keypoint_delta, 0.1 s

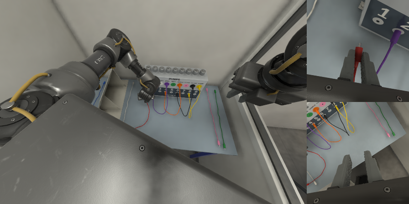R 255 256 179, 16 94 30, 88 0 -47, 25. L -58 660 450, -8 87 49, 99 1 13, 13. Base. Head 28 58. Camera 1608, 0 85 53, 100 0 0

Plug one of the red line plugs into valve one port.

R500500500 L498514528509493508534494518 B500500500 E500499
